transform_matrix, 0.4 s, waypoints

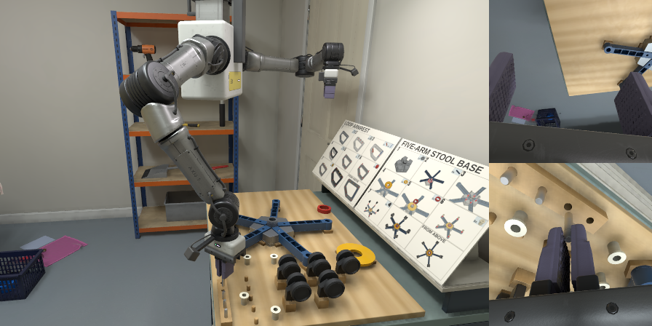R 203 -594 910, 0 0 -100, -91 41 0, 6. L 469 130 1311, 0 0 -100, 0 -100 0, 94. Base. Camera 383 -1243 1406, -19 94 -29, 98 20 1
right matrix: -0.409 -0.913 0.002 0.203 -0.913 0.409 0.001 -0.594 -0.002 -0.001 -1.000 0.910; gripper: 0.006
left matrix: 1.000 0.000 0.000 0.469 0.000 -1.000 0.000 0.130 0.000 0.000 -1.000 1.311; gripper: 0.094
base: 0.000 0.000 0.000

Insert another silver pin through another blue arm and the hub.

right matrix: -0.408 -0.913 0.000 0.223 -0.913 0.408 0.003 -0.539 -0.003 0.001 -1.000 0.968; gripper: 0.000
left matrix: 1.000 0.000 0.000 0.470 0.000 -1.000 0.000 0.130 0.000 0.000 -1.000 1.312
